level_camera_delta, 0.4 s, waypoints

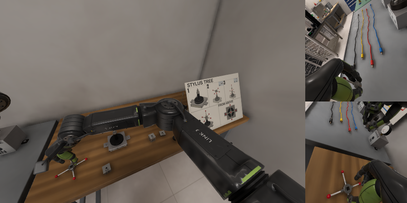R -339 436 212, 0 100 1, -100 0 9, 24, tips 15 19 124, 15 73 126, 7 44 74, -10 40 66, -21 39 59. L -523 346 163, 0 100 0, 66 0 75, 9, tips 14 -34 124, 23 -58 125, 6 -59 125, -10 -43 56, -22 -42 51. Base. Camera 1344, 0 56 83, 100 0 0

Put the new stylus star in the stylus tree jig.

R501532497500499500499t500500500i499500500m500500500r500500500l501500499 L500500500500500500491t501487496i499507498m500505498r500500499l501501501 B500500500
